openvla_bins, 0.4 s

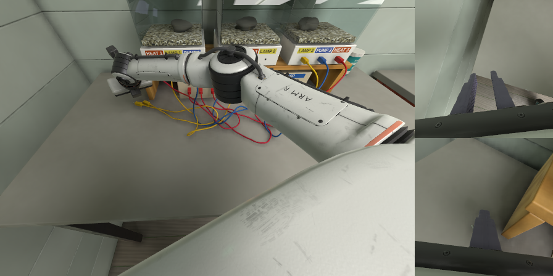R -312 -191 642, -36 -1 93, 86 -40 32, 0. L -495 79 193, -17 32 93, 89 -35 29, 30. Base. Head -27 51. Camera 415, 0 -63 -78

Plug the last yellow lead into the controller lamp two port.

128 138 135 128 128 128 1 128 128 128 128 128 128 61 128 128 128 128 128
